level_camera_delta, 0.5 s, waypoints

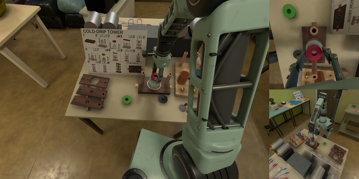R 131 576 440, 0 100 0, -20 0 98, 67. Base. Camera 696, 0 86 51, 100 0 0

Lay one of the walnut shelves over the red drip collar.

R499489500500500500506 B500500500
